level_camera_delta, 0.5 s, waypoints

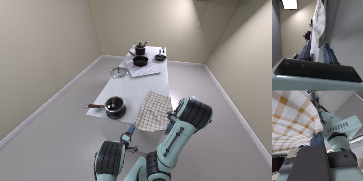R 236 666 277, -40 81 -43, 53 -18 -83, 3. L -26 708 312, 41 10 90, -5 99 -9, 40. Camera 1623, 0 69 72, 100 0 0

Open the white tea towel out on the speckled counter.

R500500500502501505503 L509502515500500500500
